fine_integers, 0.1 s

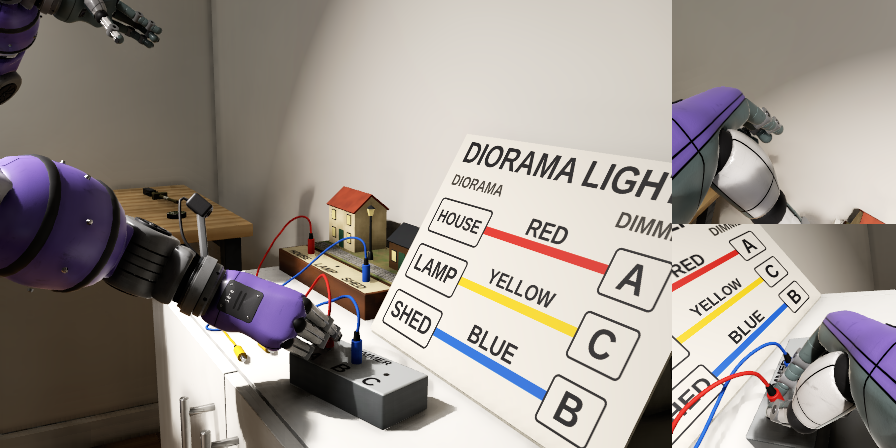R 535 -498 863, 79 19 -59, 25 -97 1, 0, tips 16 36 125, 18 57 126, 6 45 63, -11 43 56. L 517 139 1211, 59 -54 -60, -74 -66 -13, 96, tips 15 12 123, 21 -106 124, 4 -106 125, -13 -107 122. Base. Camera 163 -1159 1159, 49 84 -22, 86 -51 0
53498,-49815,86301,-26862,-3407,-13760,0,1585,3648,12453,1806,5679,12641,602,4509,6290,-1073,4266,5560,51697,13930,121109,23407,-11369,12430,9600,1506,1197,12309,2111,-10563,12424,397,-10617,12531,-1257,-10692,12154,0,0,0

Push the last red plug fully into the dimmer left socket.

53583,-49868,85799,-26886,-3389,-13742,0,1785,6448,11253,2147,2881,11244,599,4511,6282,-1076,4269,5553,51733,13891,121098,23410,-11371,12425,9600,1505,1196,12309,2111,-10563,12425,397,-10616,12531,-1257,-10692,12153,4,-24,0
